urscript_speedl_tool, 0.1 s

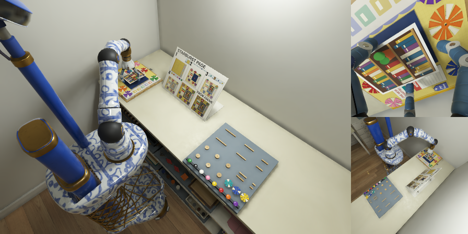R -322 918 1076, -3 100 -3, -96 -2 29, 108, tips 0 -64 147, 50 29 148, -56 33 147. Base. Camera 983, 0 79 62, 100 0 0

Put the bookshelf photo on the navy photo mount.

speedl(in_tool([-0.004, -0.001, 0.061, -0.05, -0.07, 0.00]), a=5)
rq_move(89)
set_thumb([0.000, 0.000, 0.000])
set_index([0.000, 0.000, 0.000])
set_middle([0.000, 0.000, 0.000])
set_base([0.000, 0.000, 0.00])
